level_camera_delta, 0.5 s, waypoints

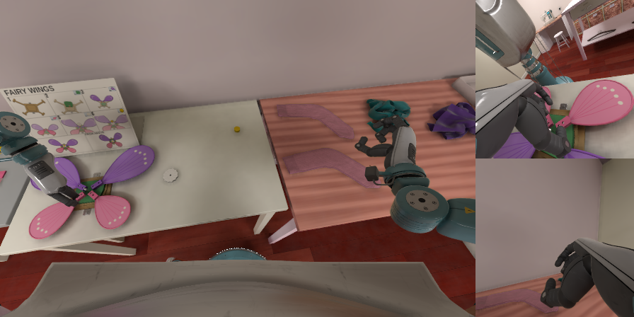R 344 379 300, -20 57 79, 64 -54 55, 17, tips 17 25 106, 17 70 108, 6 44 74. L -501 525 174, -8 99 -10, -76 1 65, 32, tips 16 -15 108, 16 -79 109, 7 -44 74. Base. Head 0 60. Camera 574, 0 87 50, 100 0 0

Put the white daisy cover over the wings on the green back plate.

R500500500499500500501t500499500i500500500m500500500 L559459520529483506501t500501500i500499500m500500499 B500500500 E500500
